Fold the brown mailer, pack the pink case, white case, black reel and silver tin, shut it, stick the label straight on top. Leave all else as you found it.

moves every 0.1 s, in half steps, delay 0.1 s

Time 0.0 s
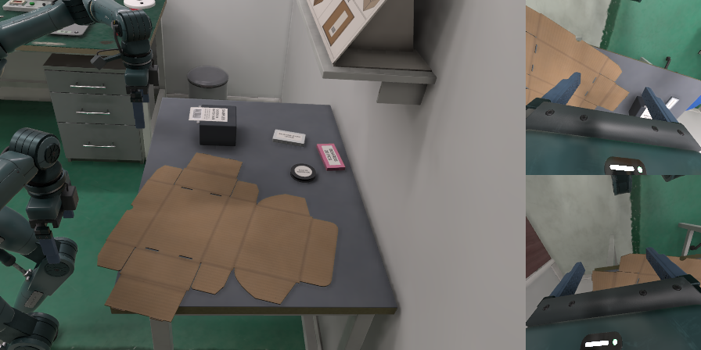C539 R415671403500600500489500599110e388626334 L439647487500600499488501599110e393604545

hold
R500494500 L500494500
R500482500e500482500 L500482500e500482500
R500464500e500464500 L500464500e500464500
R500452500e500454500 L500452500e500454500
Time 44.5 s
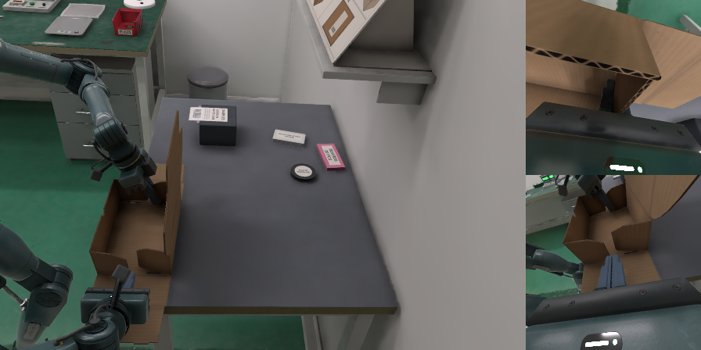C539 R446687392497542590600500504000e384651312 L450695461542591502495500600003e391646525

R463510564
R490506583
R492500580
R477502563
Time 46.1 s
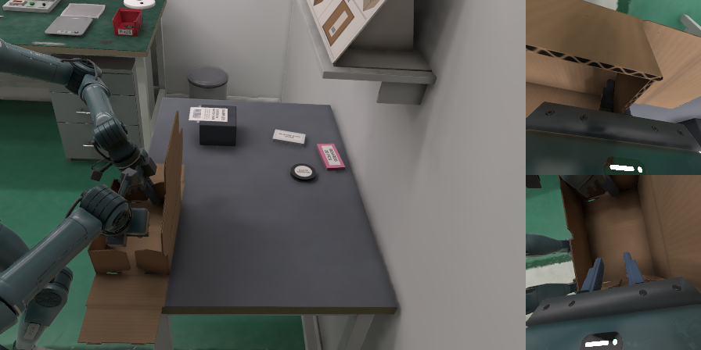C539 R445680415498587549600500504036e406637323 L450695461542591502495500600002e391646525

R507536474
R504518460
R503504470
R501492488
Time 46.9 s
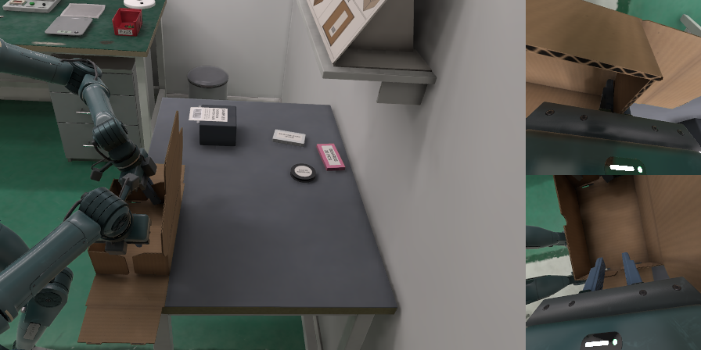C539 R446676407499587549600499503031e405635320 L450695461542591502495500600002e391646525

R458514414546518502500
R448538418550518500495
R463532448534512498500
R489514481512506499495
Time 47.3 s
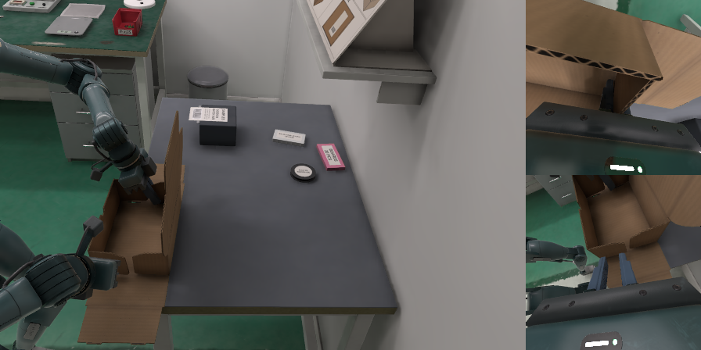C539 R436679390507569572600500491021e382634301 L450695461542591502495500600002e391646525

hold
R502502502500500500496
hold
hold
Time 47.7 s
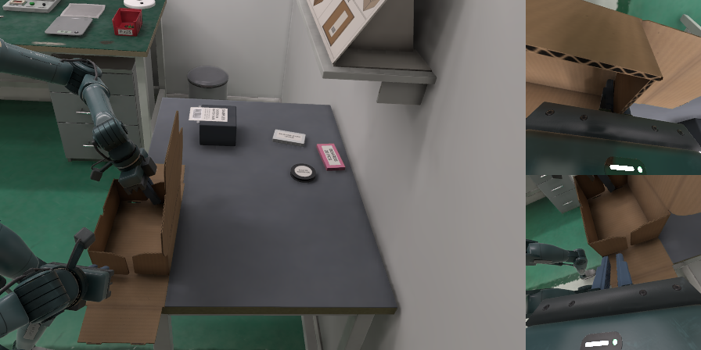C539 R436679390508567574599500490012e378633298 L450695461542591502495500600002e391646525

R467516476508502500540 L498526502
R431528447518504499540
R413532432524506497540
R419536438524506497540
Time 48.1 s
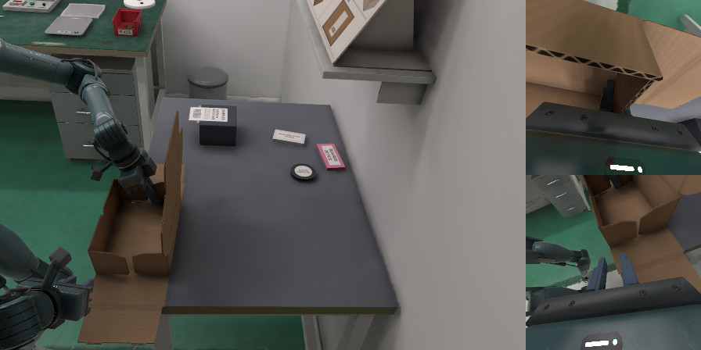C539 R428682384509562578599500488024e369629294 L450695461542591502495500600002e391646525

R437558449524506497533
R460582462522506497500
R483602477518504497500e497562514
R508602490512502497500e509582524
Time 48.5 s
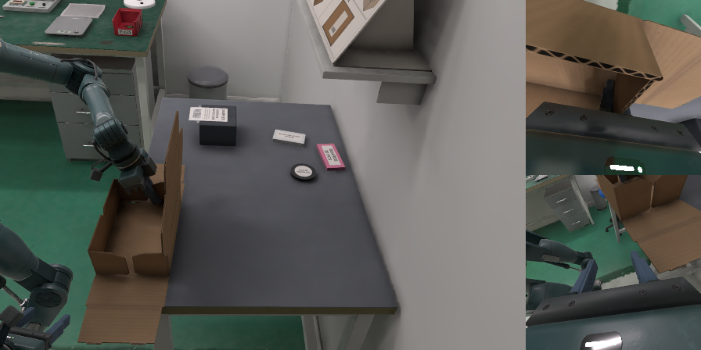C539 R414694373514548587599500484060e358624290 L450695461542591502495500600002e391646525

R546566500506500500500e523572527
R574518504
R560466503
R524432503498498498500
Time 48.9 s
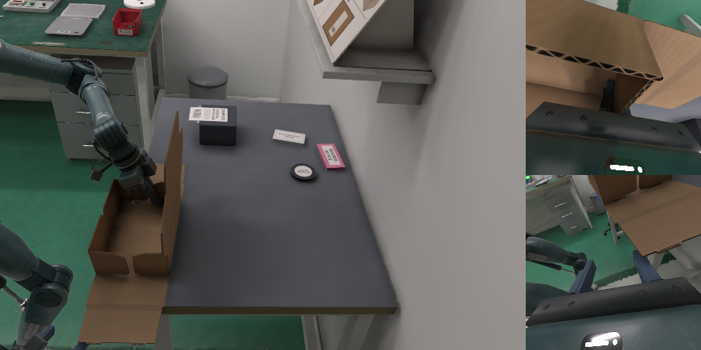C539 R423706372515542589599500483066e362638295 L450695461542591502495500600002e391646525

R504414504493490488500
R504412510489480479500
R509416526482468465500
R512418543476458453500
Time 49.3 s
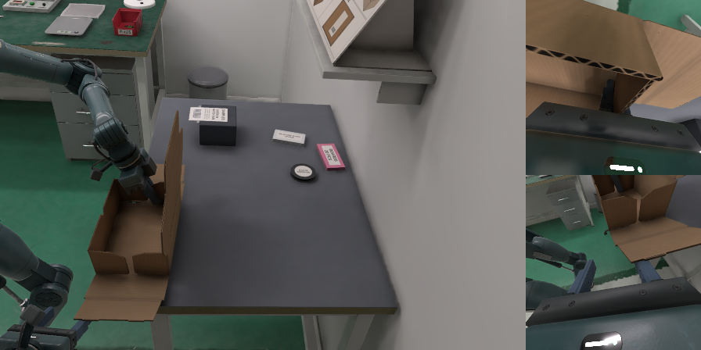C539 R425689373511546588599488494066e362629292 L450695461542591501495501600002e391646525

R517430559473452447500 L498526502502500502500
R523446571473452447500
R530468575473452447500
R534484572471452447500
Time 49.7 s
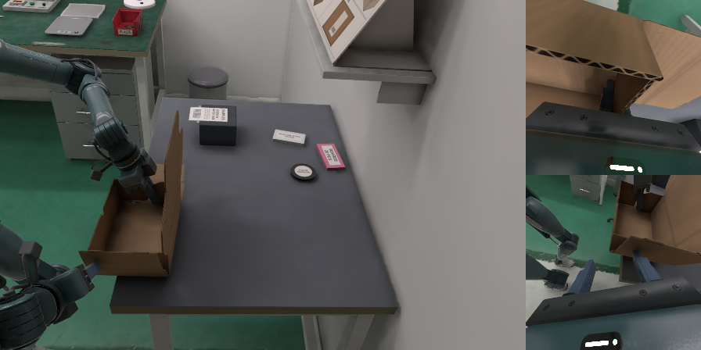C539 R429675386502560580584455531066e370629294 L450695461542591501495501600002e390646526

R533500562471452447500
R535508552473452447500
R536516540473454447500
R538520536473454447500e554508541
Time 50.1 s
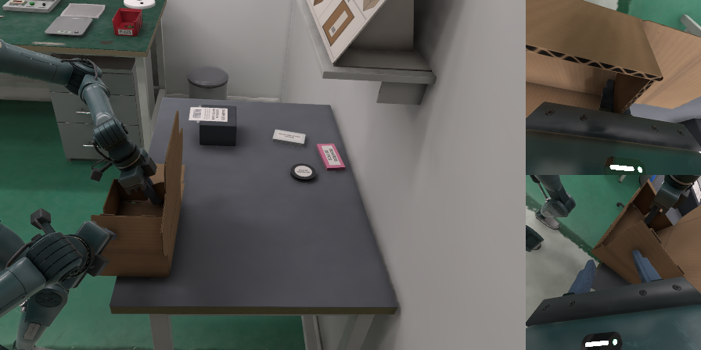C539 R435675399502575566545440566066e386636303 L450695461542591502495501600002e391646525

R538526532473454447500e548502538
R537528528470456451500e548502542
R528528531453468472500
R518530531436486493495
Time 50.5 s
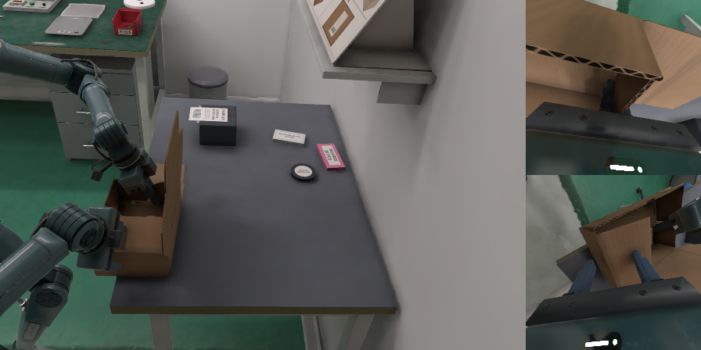C539 R442679405511586551499449586066e396637312 L450695461542591502495500600002e391646525

R511532521432498499500
R510534504440502499495
R512538497458502496500
R514542495476502495495
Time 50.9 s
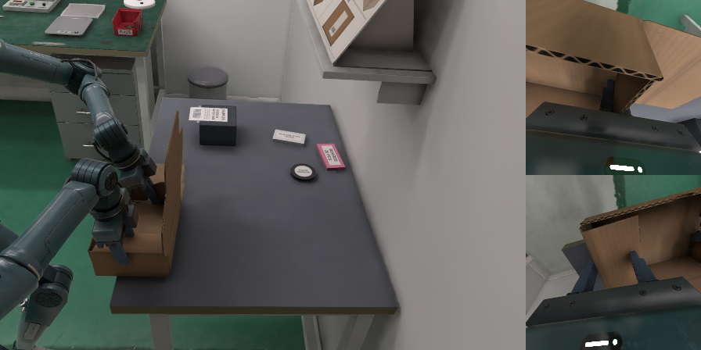C539 R444683408512599512495488599058e413634331 L450695461542591502495500600002e391646525

R514546489488502499500
R512552489498500500495
R510550490
R506542490500502502495
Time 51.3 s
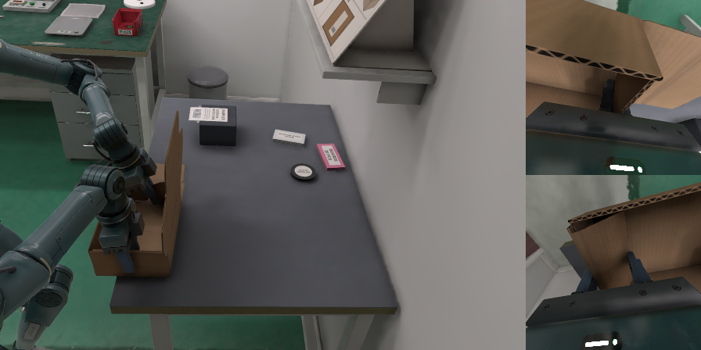C539 R447691407515599500496500600048e414635336 L450695461542591502495500600002e391646525

R505526488500502502500
R503512486500500502495
R503504486
R503502486500500500495
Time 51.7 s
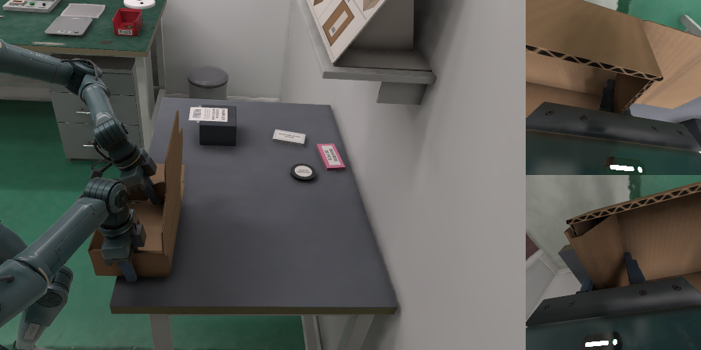C539 R447696404514599501496500600038e413637335 L450695461542591502495500600002e391646525

R501502488
R503502486498502500495
hold
R504502492498500500495
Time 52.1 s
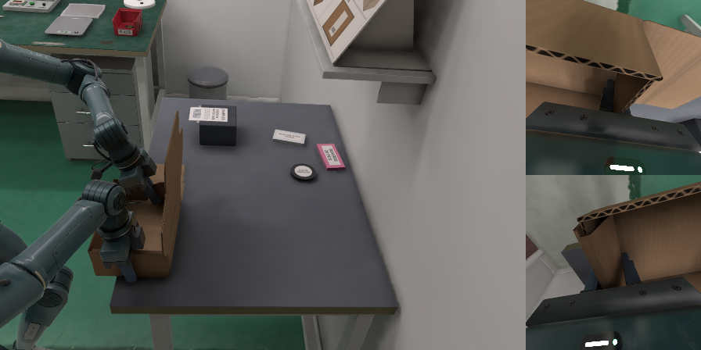C539 R447696403514599501496499600029e412637333 L450695461542591502495500600002e391646525

hold
R504502494498500500495
hold
R502502494498502502495
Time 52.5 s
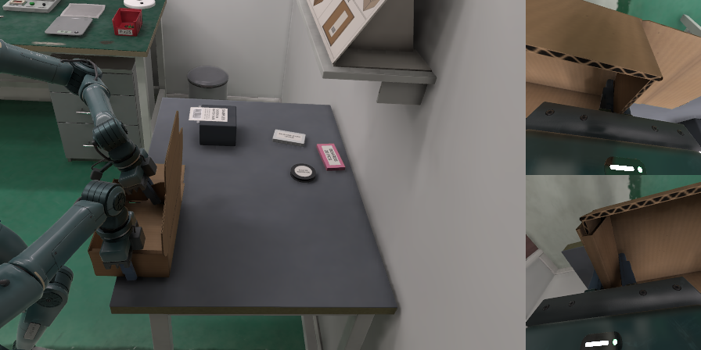C539 R447696403514599501495499600020e412637333 L450695461542591502495500600002e391646525

hold
R502502494498502500495
hold
R502502498498500500497
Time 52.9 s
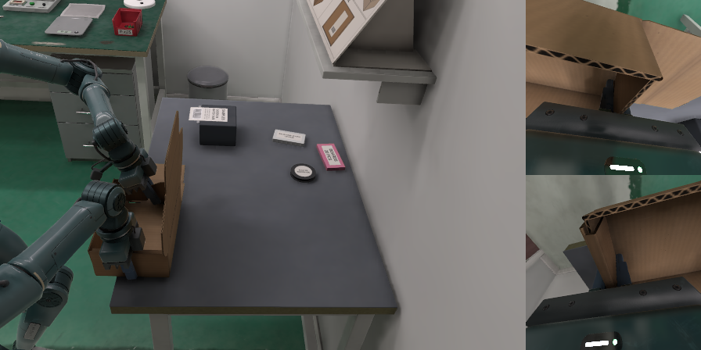C539 R447696402514599501496500600011e412637332 L450695461542591502495500600002e391646525

hold
R502502496
R504502492
R504502492502500502497
hold
